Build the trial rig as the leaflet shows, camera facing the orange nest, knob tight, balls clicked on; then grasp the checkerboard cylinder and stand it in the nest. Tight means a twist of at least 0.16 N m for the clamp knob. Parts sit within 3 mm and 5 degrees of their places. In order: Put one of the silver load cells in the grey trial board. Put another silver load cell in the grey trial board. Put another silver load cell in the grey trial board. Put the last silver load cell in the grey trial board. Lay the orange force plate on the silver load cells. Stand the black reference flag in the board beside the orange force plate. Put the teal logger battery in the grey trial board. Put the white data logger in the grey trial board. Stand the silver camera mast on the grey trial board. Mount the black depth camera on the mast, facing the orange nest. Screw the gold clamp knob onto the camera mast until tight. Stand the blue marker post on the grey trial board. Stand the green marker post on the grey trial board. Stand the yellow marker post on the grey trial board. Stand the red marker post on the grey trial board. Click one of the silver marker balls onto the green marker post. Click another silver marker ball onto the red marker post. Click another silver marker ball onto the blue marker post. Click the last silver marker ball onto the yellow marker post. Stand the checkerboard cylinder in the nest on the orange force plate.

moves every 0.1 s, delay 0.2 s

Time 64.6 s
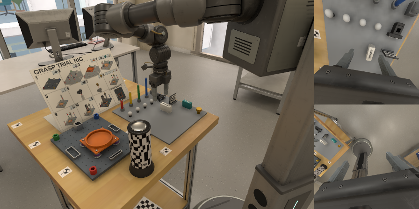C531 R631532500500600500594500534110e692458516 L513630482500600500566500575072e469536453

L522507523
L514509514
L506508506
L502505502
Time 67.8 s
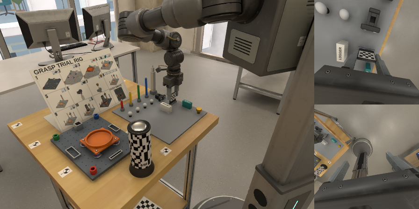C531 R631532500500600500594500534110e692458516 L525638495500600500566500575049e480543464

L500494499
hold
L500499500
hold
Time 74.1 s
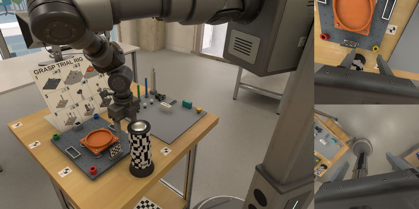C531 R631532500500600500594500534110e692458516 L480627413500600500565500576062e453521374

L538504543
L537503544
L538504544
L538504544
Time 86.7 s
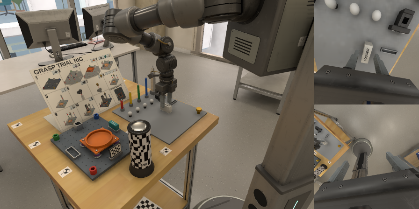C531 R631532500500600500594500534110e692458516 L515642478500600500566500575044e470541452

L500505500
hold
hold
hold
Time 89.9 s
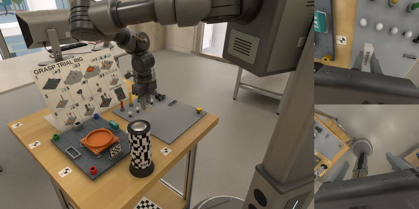C531 R631532500500600500594500534110e692458516 L487631454500600500566500575021e452529415

L459497464e497486448
L458497464
L458497464
L459497464
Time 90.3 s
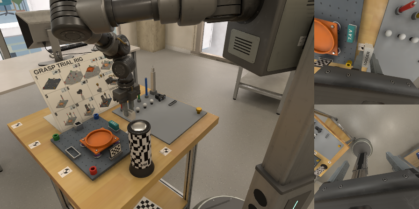C531 R631532500500600500594500534110e692458516 L471630440500600500566500575021e450525399

L460497465
L459497464
L459497464
L459497464500500501500
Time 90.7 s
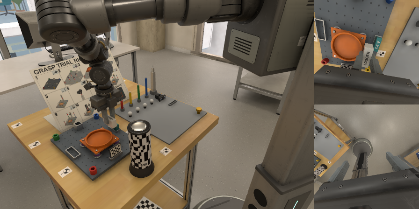C531 R631532500500600500594500534110e692458516 L454629425501600500566500575021e452521380

L459498464
L460501465
L462506467
L470513474
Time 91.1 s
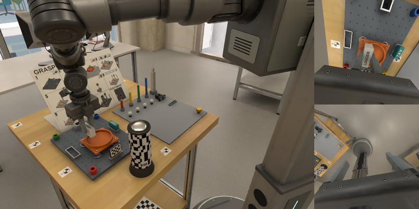C531 R631532500500600500594500534110e692458516 L436628410500600500566500575021e455518369

L478519482
L488520490
L495517496
L499511499
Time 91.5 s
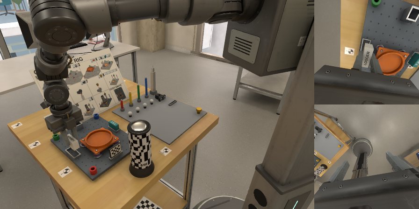C531 R631532500500600500594500534110e692458516 L424635400500600500566500575021e454519370

L501506500
hold
hold
hold
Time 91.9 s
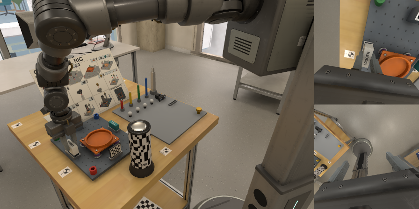C531 R631532500500600500594500534110e692458516 L423639400500600500566500575021e453521373

hold
hold
hold
L500499501
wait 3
L500504500
L500508500
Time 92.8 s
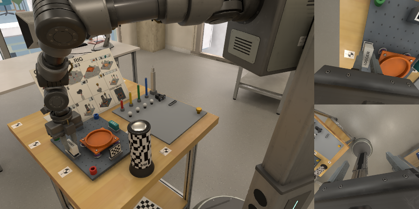C531 R631532500500600500594500534110e692458516 L423639400500600500566500575021e453521373

L500510500
L501509500
L500508500
L500505500
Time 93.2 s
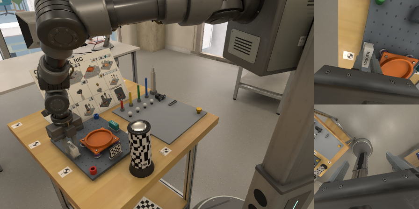C531 R631532500500600500594500534110e692458516 L423642400500600500566500575021e453522375

hold
hold
hold
hold
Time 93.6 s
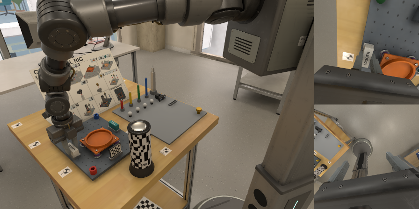C531 R631532500500600500594500534110e692458516 L423644400500600500566500575021e453523377

L500502501500500499515
L500502501500500500513
hold
hold
L500500500
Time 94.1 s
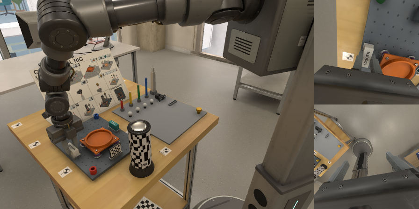C531 R631532500500600500594500534110e692458516 L423644400500600500566500575025e453523377

hold
hold
hold
hold
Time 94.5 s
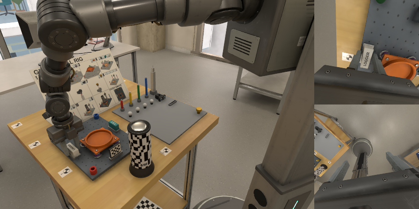C531 R631532500500600500594500534110e692458516 L423644400500600500566500575034e453524377

hold
L500493500
L500485500
L502480501
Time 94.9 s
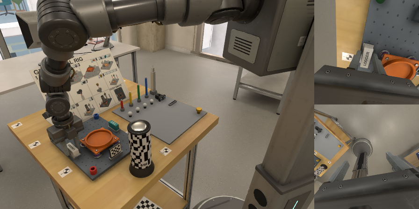C531 R631532500500600500594500534110e692458516 L423644400500600500566500575034e453524377

L505478506
L512478518
L518479532
L523482541
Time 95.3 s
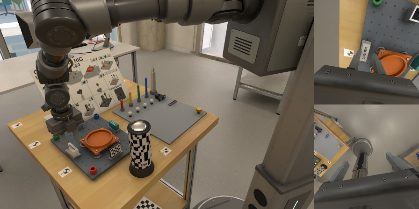C531 R631532500500600500594500534110e692458516 L426634403500600500566500575034e454519371

L526485544500500499508
L527486546
L528487546
L528487546
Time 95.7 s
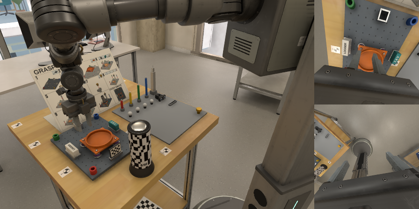C531 R631532500500600500594500534110e692458516 L436627421500600500566500575041e453519376

L527487545
L527487546e494501535
L527487546
L528487547
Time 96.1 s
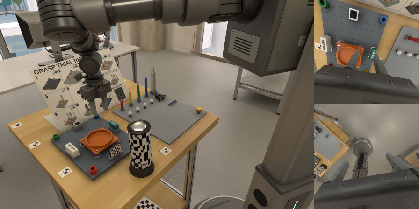C531 R631532500500600500594500534110e692458516 L448622440500600500566500575042e450521388

L528488544
L527487546
L527487546
L528487546
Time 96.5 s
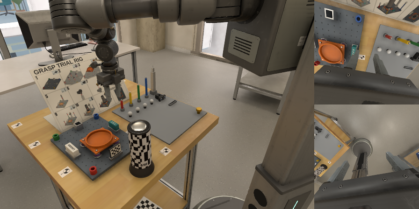C531 R631532500500600500594500534110e692458516 L458617457500600500566500575042e450521401

L527487545e508495548
L528487545e510490549
L527487545e513487550
L528487545e516485551
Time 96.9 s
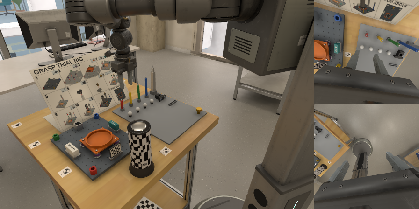C531 R631532500500600500594500534110e692457516 L470612476500600500566500575042e452521420

L527486545e519481548
L527488544e524479548
L527487545e526484546
L527487546e529490544
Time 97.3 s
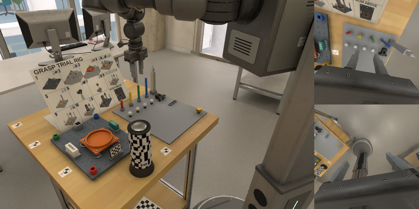C531 R631532500500600500594500534110e692458516 L482606495500600500566500575042e459514441

L527489545
L525493541
L521497535
L515505525
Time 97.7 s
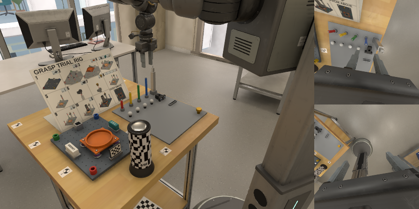C531 R631532500500600500594500534110e692458516 L493601514500600500566500575042e471509460

L509509515
L503508507
L501505502
hold
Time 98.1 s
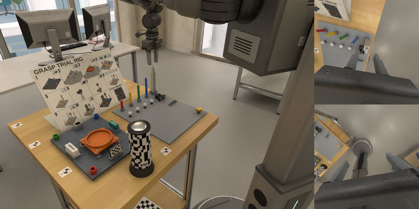C531 R631532500500600500594500534110e692458516 L499604524500600500566500575042e481511470

hold
hold
hold
L499506499
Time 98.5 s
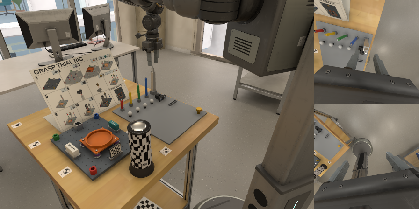C531 R631532500500600500594500534110e692458516 L499604524500600500566500575042e481512471

L499512498
L499520497
L500525499
L500527499
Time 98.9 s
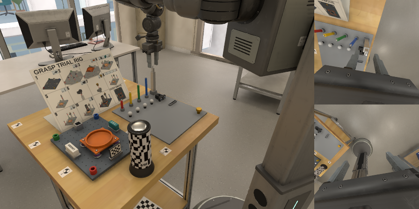C531 R631532500500600500594500534110e692458516 L499608523500600500566500575042e481513470

L500525500
L500521500
L501515500
L500508500
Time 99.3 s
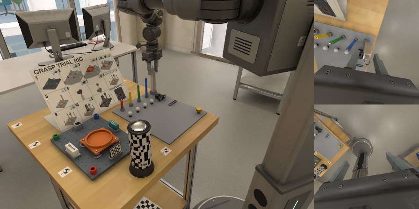C531 R631532500500600500594500534110e692458516 L499619523500600500566500575042e482520471

L500505499
hold
L500500500
L500499501500500500460
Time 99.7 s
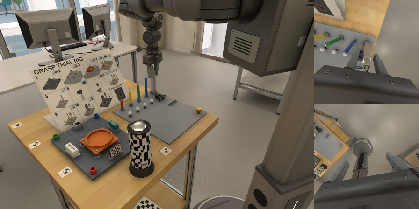C531 R631532500500600500594500534110e692458516 L499622523500600500566500575042e483524472

L500499500500500500460
L500500500500500500460
hold
L500500500500500500474
hold
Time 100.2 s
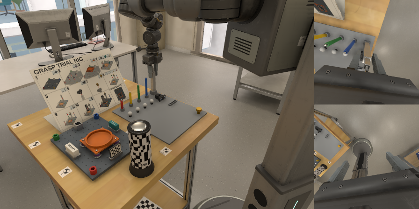C531 R631532500500600500594500534110e692458516 L499622523500600500566500575026e483524472

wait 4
L500492500
L500484500
L500479500
L501481499
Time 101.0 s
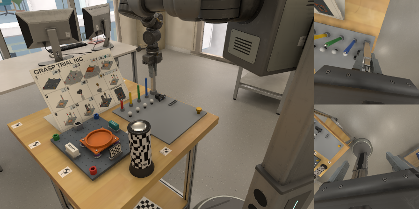C531 R631532500500600500594500534110e692458516 L499621523500600500566500575019e483523472

L501486500
L500492499
hold
hold
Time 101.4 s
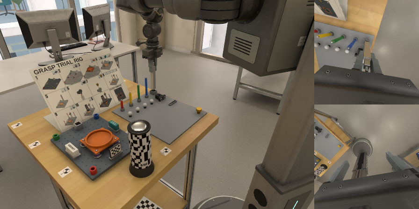C531 R631532500500600500594500534110e692458516 L499614523500600500566500575019e481518471

hold
hold
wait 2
L501499500
hold
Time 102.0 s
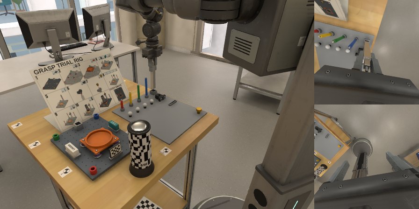C531 R631532500500600500594500534110e692458516 L499613523500600500566500575019e481518471

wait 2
L504498493
L507495484e490495492
L508494469e482491482
L507494455
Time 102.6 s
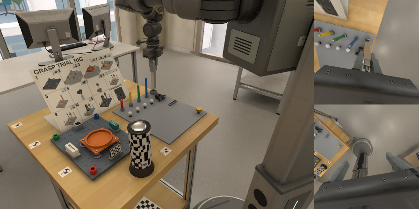C531 R631532500500600500594500534110e692458516 L500613521500600500566500575019e481518470

L499495447
L488496446
L478497449
L471497452
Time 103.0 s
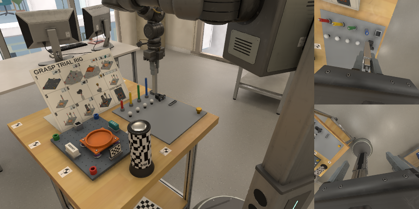C531 R631532500499600500594500534110e692458516 L500610500500600501566499575019e467515455

L466497455
L463496458
L460496461e483495451
L459496463e485495451
